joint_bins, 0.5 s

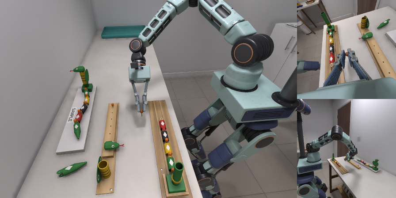R joints 65 60 56 109 0 47 70, 464 30 116, 1 75 -66, 100 0 2, 12. Torso joints 347. Base. Camera 478 553 589, -7 -77 -63, -100 10 -1

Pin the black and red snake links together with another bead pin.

145 118 134 190 126 82 127 15 128 128 128 128
